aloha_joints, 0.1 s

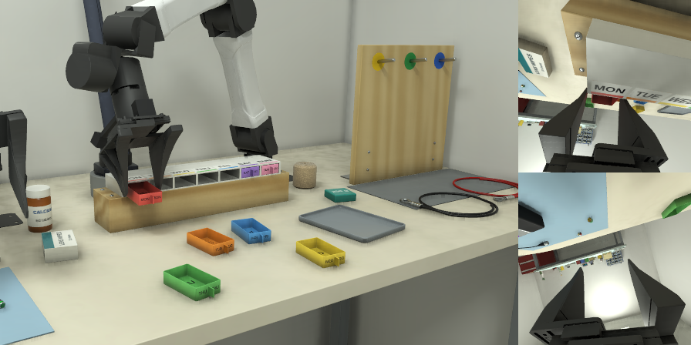R joints -5 -36 154 1 81 1, 361 -298 103, 88 9 -48, -4 99 10, 75. L joints 70 20 92 58 118 66, 233 -50 77, 50 0 -86, 2 100 1, 54. Camera 1088 -423 328, -79 56 -24, 57 82 2
[1.227, 0.345, 1.601, 1.004, 2.064, 1.158, 0.72, -0.087, -0.632, 2.683, 0.022, 1.409, 0.023, 1.00]

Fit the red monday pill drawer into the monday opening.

[1.209, 0.351, 1.578, 1.026, 2.032, 1.144, 0.72, -0.087, -0.632, 2.683, 0.022, 1.409, 0.023, 1.00]
